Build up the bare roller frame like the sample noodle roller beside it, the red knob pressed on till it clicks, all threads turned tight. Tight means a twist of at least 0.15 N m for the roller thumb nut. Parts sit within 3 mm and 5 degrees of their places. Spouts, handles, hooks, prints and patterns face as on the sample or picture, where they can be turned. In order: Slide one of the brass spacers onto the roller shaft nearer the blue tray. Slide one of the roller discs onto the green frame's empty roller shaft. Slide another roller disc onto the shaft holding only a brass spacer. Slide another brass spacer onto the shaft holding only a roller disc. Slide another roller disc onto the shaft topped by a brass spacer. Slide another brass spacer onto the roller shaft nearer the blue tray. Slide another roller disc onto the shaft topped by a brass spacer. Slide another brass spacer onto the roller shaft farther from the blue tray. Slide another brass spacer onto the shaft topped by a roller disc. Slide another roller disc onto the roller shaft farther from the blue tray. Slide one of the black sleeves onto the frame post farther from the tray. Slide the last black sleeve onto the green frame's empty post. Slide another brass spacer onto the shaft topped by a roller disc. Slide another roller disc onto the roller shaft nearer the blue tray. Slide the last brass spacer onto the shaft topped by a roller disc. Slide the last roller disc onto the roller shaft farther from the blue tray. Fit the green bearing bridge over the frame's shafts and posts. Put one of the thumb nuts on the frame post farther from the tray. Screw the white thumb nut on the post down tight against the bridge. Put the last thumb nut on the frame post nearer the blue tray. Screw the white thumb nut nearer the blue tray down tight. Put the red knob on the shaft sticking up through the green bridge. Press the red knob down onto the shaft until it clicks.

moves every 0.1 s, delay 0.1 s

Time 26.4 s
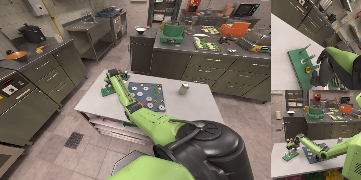C548 R446639391514597519420500561016t517525606i517569608m506543574r490540566e498607309 E472549

R513473496498506502500t499495500i499505500
R526478492496513504500t498488505i498512505
R537487488494519506500t498488505
R542497486493522507500i499507503
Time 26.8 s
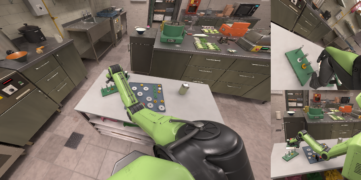C548 R457630388511599511433499574031t516515610i515579612m506543574r490540566e503611308 E472549

R542505486493524508500
R541512486494524508500
R540517487496524508500
R540522487497524508500
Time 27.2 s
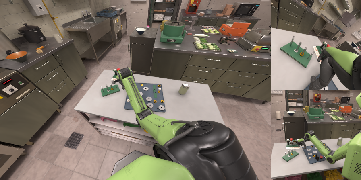C548 R474635381500600501464499593035t515512611i515581612m506543574r490540566e516621302 E472549

R538525487497522508500
R533526489498519507500
R526523491499516506500
R519520494499511504500
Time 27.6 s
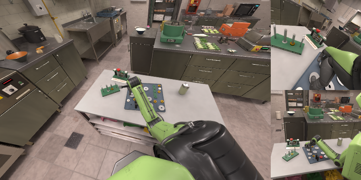C548 R488645376489599500493500600035t515512611i515581612m506543574r490540566e530627294 E472549

R513516496500506502500
R507512498500503501500
R502507499
R500503500
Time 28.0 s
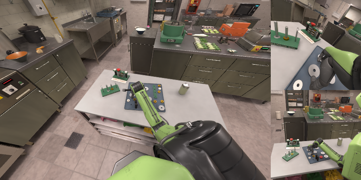C548 R491651375487599500499500600035t515512611i515581612m506543574r490540566e534629291 E472549

hold
hold
R500504500
R500510500
R500512500
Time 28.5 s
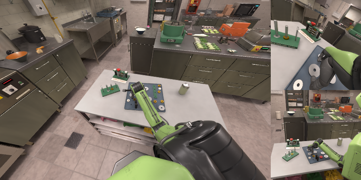C548 R491652375487599500498500600035t515512611i515581612m506543574r490540566e535629290 E472549

R500511500500499500500t501505495i501496495
R500509499i501495495
R500505500t501504496
R500503500t500504499i500496500
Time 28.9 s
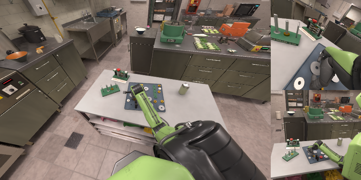C548 R491657375487599500497500600029t516516607i516577608m506543574r490540566e535630289 E472549

Rt501505499i501495500
Rt500502500i500498500
Rt500507499i501494498m500500498r500500498
Rt500511498i501490496m500500497r500500497
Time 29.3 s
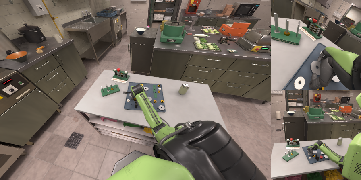C548 R491657375487599500497500600026t516518607i516575608m506543574r490540566e535630289 E472549

Rt501513497i502488495m500500497
R500500500t501513497i502487496m500500497r500500497
R499494500t501513497m500500497r500500497
R496487501m500500497
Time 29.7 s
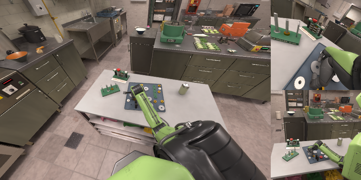C548 R491657374487599500498500600025t517519607i516575608m506543570r490540562e535630289 E472549

R488478503500498500500i502487495m500500497r500501497
R479471505500495500500
R467467507500491500500m500500497r500501497
R457466509500487500500
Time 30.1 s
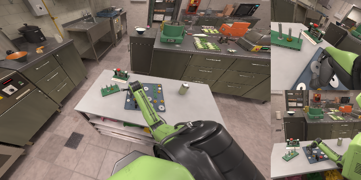C548 R482645376487599498490500599025t517519607i516575608m506543566r490541558e526627295 E472549

R449467511500485500500
R444470512500484500500t500513496m500501498r500501499
R442476512500484500500
R442482512501485501500
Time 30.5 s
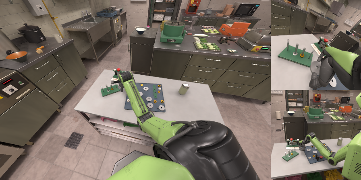C548 R462633381488599496470500595025t517519607i516575608m506544564r490542557e507616304 E472549

R447489510501488501500
R455496508500490501500
R468504506500494500500
R481510504500497501500
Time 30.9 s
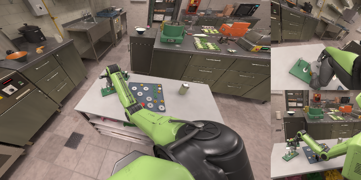C548 R441630385489599494454500589025t517519607i516575608m506544563r490542556e495605309 E472549

R491511502
R497508501
R500504500
hold
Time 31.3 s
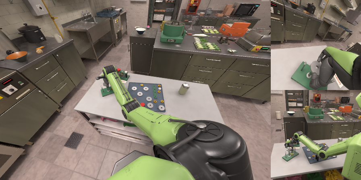C548 R437634386488599493452500588025t517519607i516575608m506544563r490542556e494605309 E472549

hold
hold
R500502500
R500504500
R500506500
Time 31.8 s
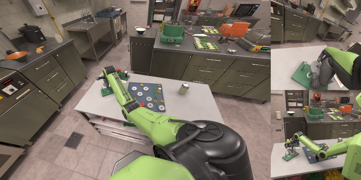C548 R437635386488599494452500588025t517519607i516575608m506544563r490542556e495605309 E472549

R500505500
R501505500
R501506500
R500506500
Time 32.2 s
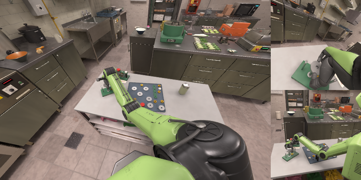C548 R437637386488599494452500588025t517519607i516575608m506544563r490542556e495606309 E472549

R500505500
R500504500
R500504500
R500505500
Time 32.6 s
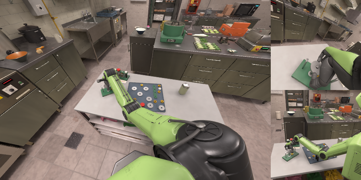C548 R437640386488599494452500588025t517519607i516575608m506544563r490542556e495606308 E472549

R500505500
R500505500t500511497i502488496m500501500r500501499
Rt500505499i501495499r500501500
Rt500499500i500501500m500499500r500499500
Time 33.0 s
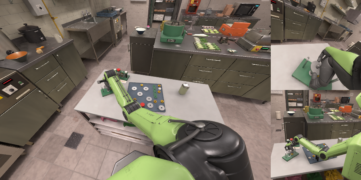C548 R437642386488599494452500588026t517519607i516575608m506545563r490543556e495606308 E472549

Rt500498500i500502500m500499500r500499501
Rt499496501i499504500
Rt499495503i499505503m500500503r500499503
Rm500500506r500499505
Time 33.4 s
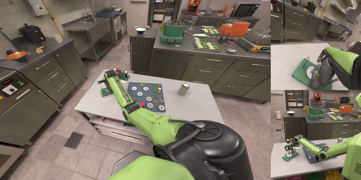C548 R437642386488599494453500588029t516516608i516578608m506544563r490542557e495606308 E472549

Rm500500507r500498506
Rm500500506r500499506
Rm500500505
Rr500500503
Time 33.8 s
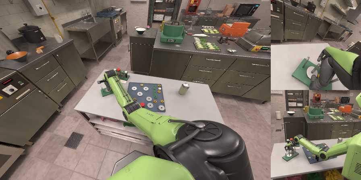C548 R437642386488599494452500588034t516514610i515581611m506544571r490540564e495606308 E472549

Rm500500502
Rm500500502
hold
R500495500
R501488500
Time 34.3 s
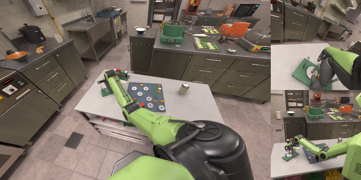C548 R437641386488599494452500588034t516513610i515581611m506544575r490540566e495606308 E472549

R506478499500500500500
R515470498500501499500t500499501i500500501
R532476496501504498500
R550488494501508498500
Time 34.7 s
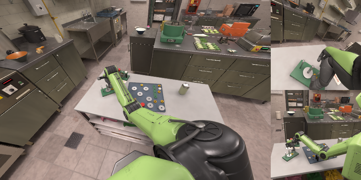C548 R444631385489599495455500589034t516513611i515581612m506544575r490540566e498608309 E472549

R562500492501511497500
R565506492501513497500
R565512492500514496500
R565517492500515496500
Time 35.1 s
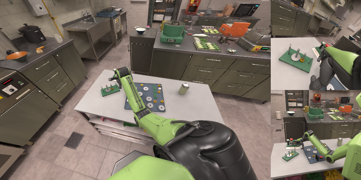C548 R471632382493600499472499596035t516512611i515581612m506544575r490540566e515619304 E472549

R564522492500516496500
R562525493500516496500
R555524494500514497500
R546523495500512497500
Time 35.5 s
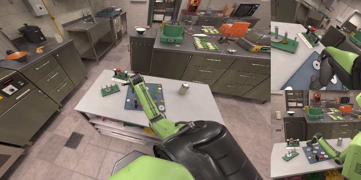C548 R497642379498600500495500600035t516512611i515581612m506544575r490540566e535625298 E472549

R534520496500509498500
R523517497500506499500
R513512499500503499500
R506508500
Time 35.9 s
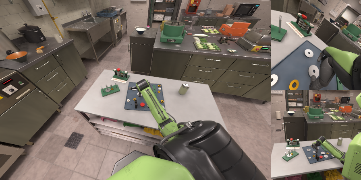C548 R508650377500600500505500600035t516512611i515581612m506544575r490540566e545627294 E472549

R502504500
hold
hold
R500505500
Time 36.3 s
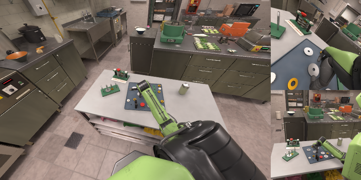C548 R509651377500600500505500600035t516512611i515581612m506544575r490540566e545627293 E472549

R500510500500499500500
R500512499
R500511500500499500500t501504496i501496496
R500509500500499500500t501505496i501495496
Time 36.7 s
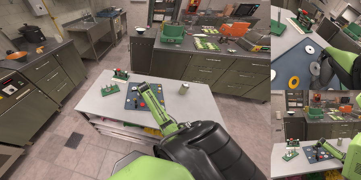C548 R509656377500600500503500600031t516515609i516578609m506544575r490540566e545627292 E472549

R500505500
R500502500t500504498i500497499
Rt500501499i500499499
Rt500505499i501494499m500500498r500500499
